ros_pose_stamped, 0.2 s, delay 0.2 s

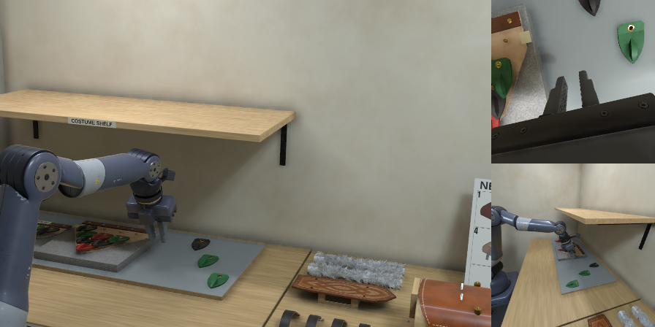R 605 -94 83, 39 1 -92, 7 -100 2, 21. Base. Camera -804 -773 684, 92 30 -25, 31 -95 3
pose: {position: {x: 0.6055, y: -0.0940, z: 0.0829}, orientation: {x: 0.979, y: 0.036, z: 0.199, w: 0.002}}
gripper: {position: 0.0208}
base: {forward: 0.0000, left: 0.0000, turn_left: 0.000}

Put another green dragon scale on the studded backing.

pose: {position: {x: 0.5610, y: -0.2086, z: 0.0726}, orientation: {x: 0.980, y: 0.020, z: 0.197, w: -0.001}}
base: {forward: 0.0000, left: -0.0001, turn_left: 0.000}
